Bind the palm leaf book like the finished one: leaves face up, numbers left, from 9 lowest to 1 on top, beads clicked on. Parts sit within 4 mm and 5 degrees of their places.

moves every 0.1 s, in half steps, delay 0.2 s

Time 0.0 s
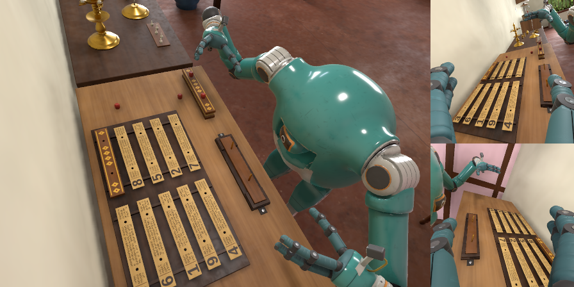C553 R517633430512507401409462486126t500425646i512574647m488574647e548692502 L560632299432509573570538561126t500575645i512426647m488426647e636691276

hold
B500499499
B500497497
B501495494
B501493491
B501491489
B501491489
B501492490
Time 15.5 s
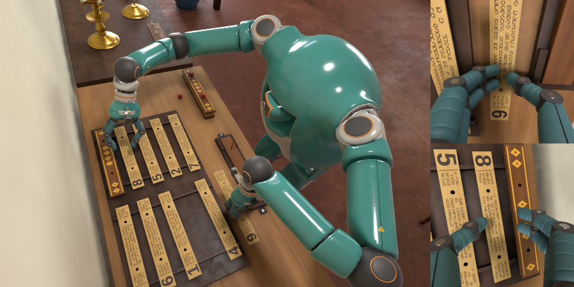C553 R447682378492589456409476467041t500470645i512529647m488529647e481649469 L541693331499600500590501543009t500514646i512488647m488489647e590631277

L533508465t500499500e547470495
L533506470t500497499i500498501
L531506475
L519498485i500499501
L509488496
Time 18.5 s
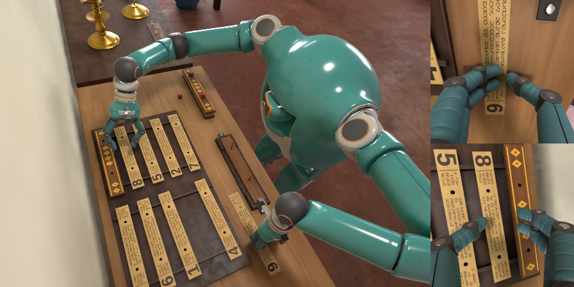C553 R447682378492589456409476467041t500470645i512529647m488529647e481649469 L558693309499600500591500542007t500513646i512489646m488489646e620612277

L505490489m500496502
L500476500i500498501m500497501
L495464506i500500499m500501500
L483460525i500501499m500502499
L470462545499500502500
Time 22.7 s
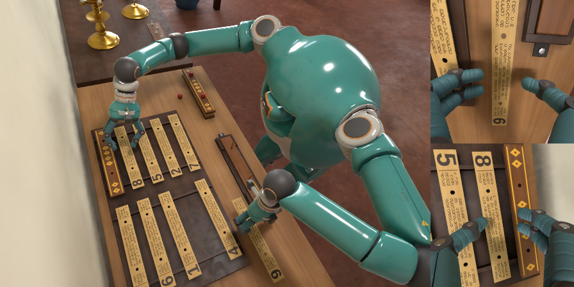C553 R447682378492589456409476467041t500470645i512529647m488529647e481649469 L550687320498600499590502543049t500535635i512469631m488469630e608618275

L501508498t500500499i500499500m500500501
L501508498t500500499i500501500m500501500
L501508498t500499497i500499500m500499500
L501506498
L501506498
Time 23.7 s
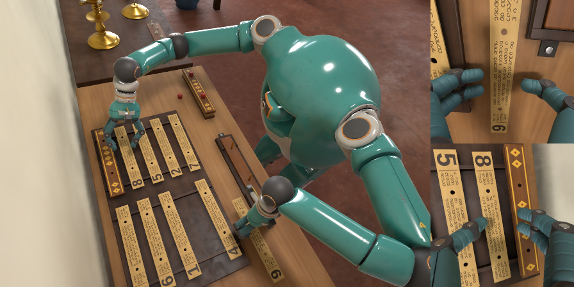C553 R447682378492589456409476467041t500470645i512529647m488529647e481649469 L550693319499600499590502543046t500532630i512469631m488469631e609620275

L503522499
L500512500
hold
hold
Lt500494500i500504500m500504500
Lt500486500i500512500m500512500
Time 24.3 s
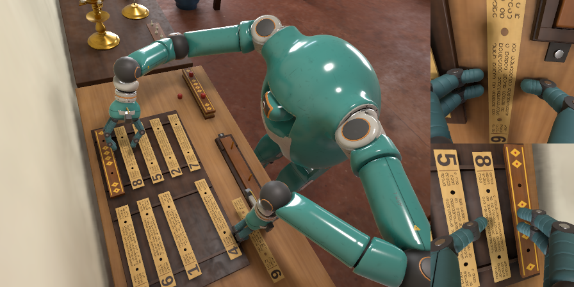C553 R447682378492589456409476467041t500470645i512529647m488529647e481649469 L550698319498600499590502543046t500532629i512469630m488469630e608623275

hold
Lt500490500i500512500m500512500
Lt500503500i500501500m500501500
L503506499t500502499i500502499
L503506499t500501498i500502498m500501498
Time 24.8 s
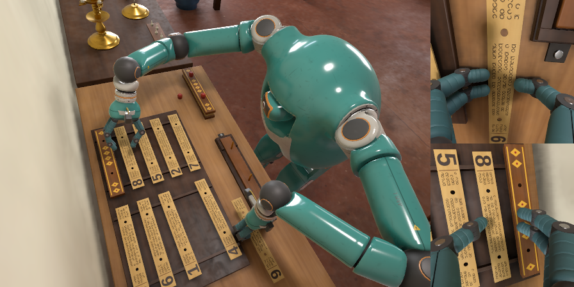C553 R447682378492589456409476467041t500470645i512529647m488529647e481649469 L550698319498600499590502543030t500524630i512477631m488477631e608623275

L503494499t500498499i500503499m500502499
L502480501m500502500
L500460500m500503500
L497446501t500497499
L491430509i500503500
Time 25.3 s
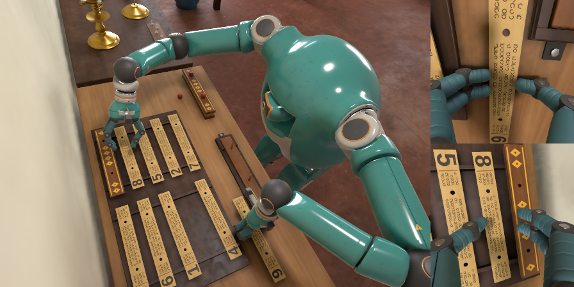C553 R447682378492589456409476467041t500470645i512529647m488529647e481649469 L550695319499600499590502543030t500525629i512478630m488478630e609622275

L484424519
L462448539t500496499m500503499e439508500
L442480560501502498500e396534505
L435496575e377544516
L439500579500502500500e380540529
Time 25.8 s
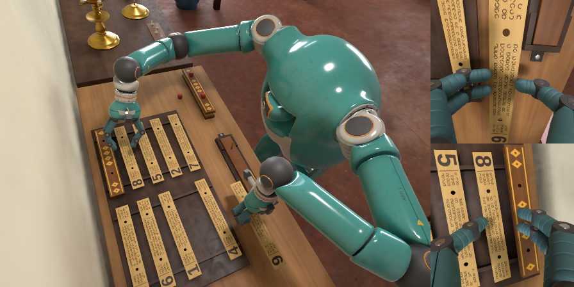C553 R448682378492589456409475467041t500470645i512529647m488529647e481649469 L544679325498600499590502543029t500525629i512478631m488478631e603618275

L453498584
L467498591
L483498595499502502500
L496500597
L508500594500502500500
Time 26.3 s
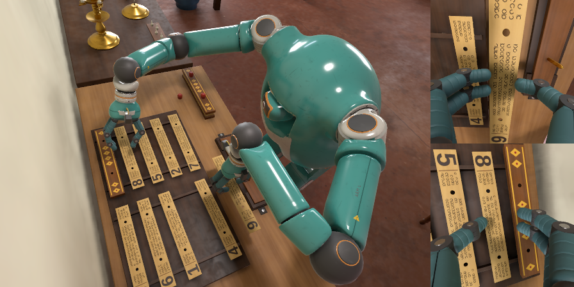C553 R447682378492590456409476467041t500470645i512529647m488529647e481649469 L531679351498600499591502542029t500525630i512478631m488478631e566629286

L516498587
L515498568502502501500
L509498547
L504500522
L501500507
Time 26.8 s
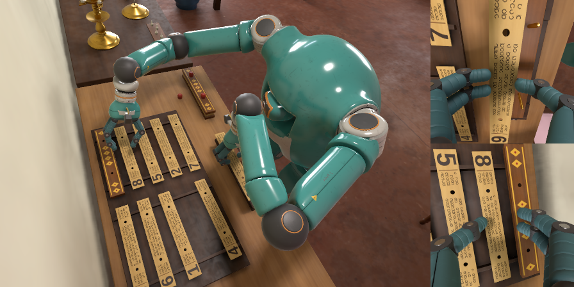C553 R447682378492589456409476467041t500470645i512529647m488529647e481649469 L534678372498600499592502540029t500525630i512478631m488478631e549632300

L500500500
hold
L504500502
R501504498507500499500 L517504506
R503510499517498497500 L529506510500498500500e495498506
R505514496524496497500 L532508512
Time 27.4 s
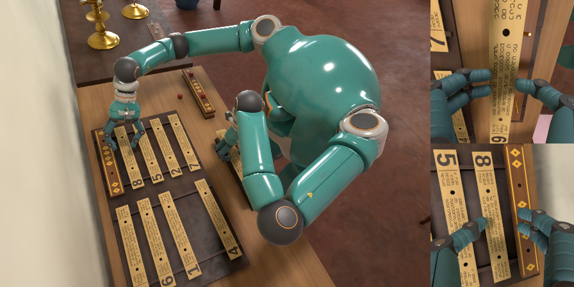C553 R447682378492590457409476467041t500470645i512529647m488529647e481649469 L535678373498600500591502540029t500525630i512478631m488478631e548632301

R505518496531496496500 L528508512500498500500
R505518496534496495500 L517508506
R505518496533496497500 L506512501
R505520496533496497500 L502514501
R505520496529496497500 L502516501
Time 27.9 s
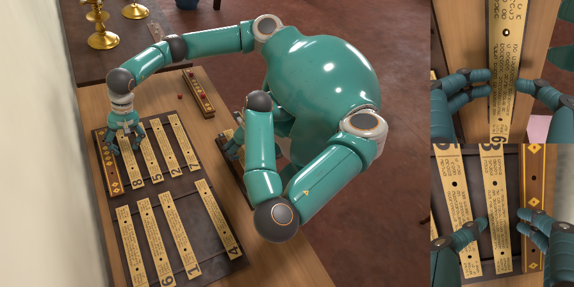C553 R448686378496598481409489459041t500470645i512529647m488529647e479644457 L541681375498600499591502542029t500525630i512478631m488478631e547633302

R502526496519498498500 L500522500
R500532500 L500530500
R500532500503500499500 L499532502
R500524500 L499528502
R500512500 L500516500
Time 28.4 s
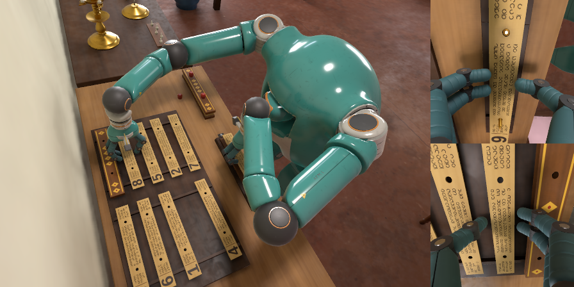C553 R449693378498600499410498456041t500470645i512529647m488528647e481641446 L541687376498600499591502542029t500525630i512478631m488478631e548637302

Rm500501500 L501506498
hold
Rm500501500
Rt500504500i500496500m500496500 Lt500498499
Rt500505500i500495500 Lt500499500i500501500m500501500
Rm500496500 L498498499t500501500i500499500m500499500
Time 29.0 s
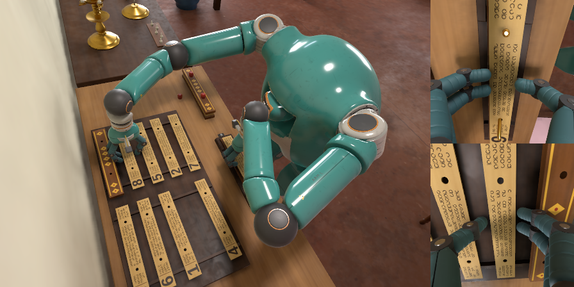C553 R449695378497600499410497456041t500470645i512529647m488528646e481642446 L541690376498600499591502542029t500525630i512478631m488478631e549639302

Rt500501500i500499500m500500501 Lt500502500i500497500m500497500
R498508499t500504499i500497499m500498499 L497496501t500504500i500496500m500496500
Rt500506499i500496499m500496499 Lt500509501i500489501m500490501
L500494500t500509503i500489503m500490503
L501476498
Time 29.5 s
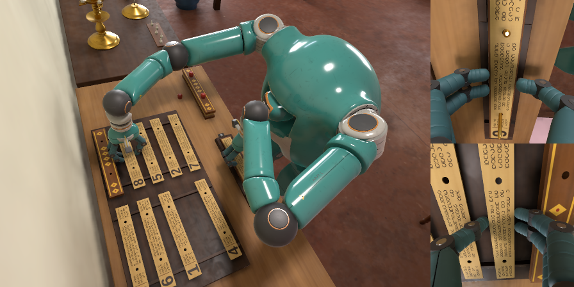C553 R449695378499600500410499456035t500473645i512524646m488525646e481642445 L541690376498600499591502542035t500527630i512475631m488475631e548639302

R498504499 L497452496
R498496499 L492434489m500498501
R498482499t500506499 L486428475501500503500
R500456500 L472440450503498508500
R510440503 L459458427503498513500
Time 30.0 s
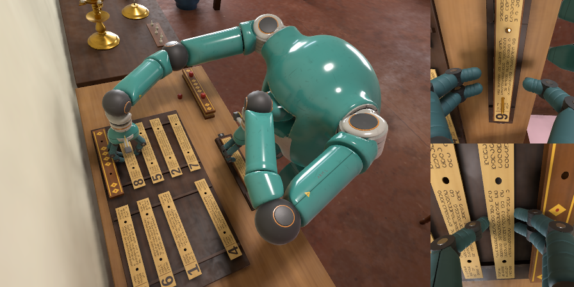C553 R449694378499600500410499456032t500474645i512523646m488524646e481642445 L540678374497600500591503542052t500535633i512466634m488466634e548633301

R539446511 L454470414502498514500
R570462518e491486545 L456476410500498513500
R589482523500502500500e490480551 L461478408501498512500
R597492525e493484548 L470480404503498513500
R602500525500502500500e494482542 L484482400503498513500
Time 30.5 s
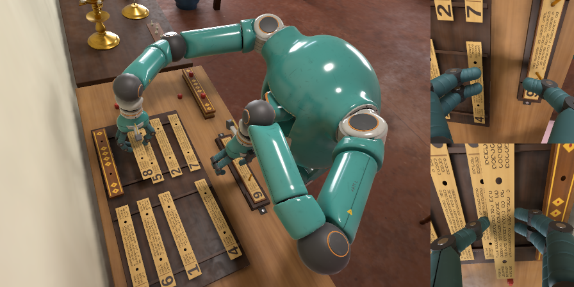C553 R462682381498600499410498457032t500474645i512524646m488524646e478636453 L528667350485599502589513543052t500535633i512465634m488466634e570624284

R604502526501502498500e495488531 L495484399503498513500
R603502523 L508486401502498514500e626464472
R603502519501502498500 L520486400501498516500e636452484
R605500509501504498500e498486490 L533486405502498519500e653434504
R606502498e498482472 L541490411503498520500
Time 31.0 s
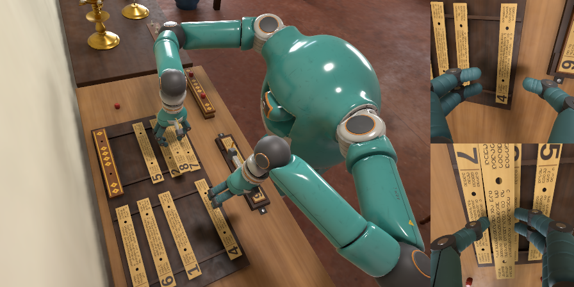C553 R487681387497600499409497458032t500474645i512524646m488524646e478634460 L527662325473596503586522545052t500535633i512465634m488466634e595618276

R603500487 L534494430504498518500
R599500477 L517496448503498517500
R597502464 L506500471
R593500453499502497500e519478411
R586500445e524472409
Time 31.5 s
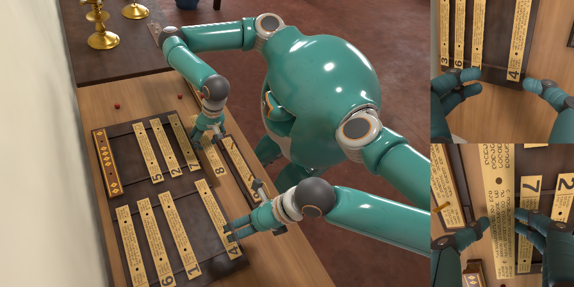C553 R516681384498600500409498459032t500474645i512524646m488524646e479632450 L535660306458591505581535547052t500535633i512465634m488466634e629599282

R577500445
R562500453
R541500465
R521500481
hold
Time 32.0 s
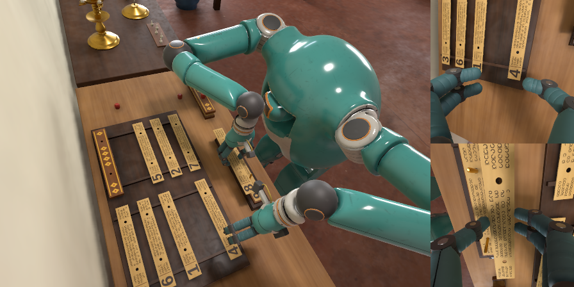C553 R536681371498600499408498460032t500474645i512524646m488524646e486629427 L535660306458591505581535547052t500535633i512465634m488466634e630598283

hold
hold
Lt500502502i500498502m500498502
Lt500510508i500490508m500489508
Lt500522513i500476513m500475513
Lt500532511i500467510m500466510
